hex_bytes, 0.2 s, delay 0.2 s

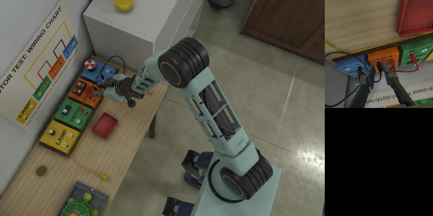R -214 1068 491, -62 73 29, -41 2 -91, 25. Base. Camera 1140, 5 93 36, 100 -5 0

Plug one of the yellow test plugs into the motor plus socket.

7F57A46C58059A27D3D18800800800
